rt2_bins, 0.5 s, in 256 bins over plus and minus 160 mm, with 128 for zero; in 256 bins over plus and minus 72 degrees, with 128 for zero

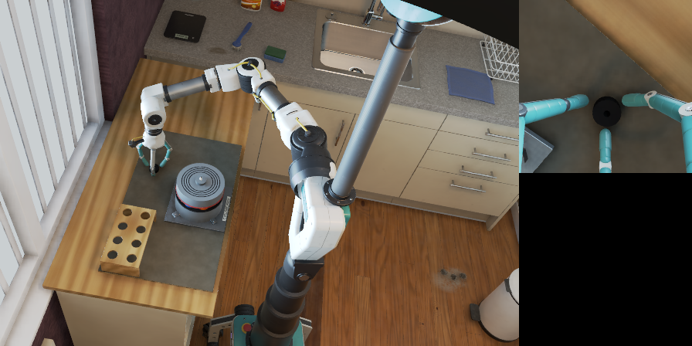R 498 -458 27, 0 0 -100, 0 -100 0, 48, tips 0 -31 199, 27 15 199, -26 15 200. Base. Camera 388 827 1610, -14 -62 -77, -99 5 14

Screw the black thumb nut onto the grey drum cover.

0 128 128 127 128 128 128 197 128 132 128 125 127 128 132 126 128 128 128 128
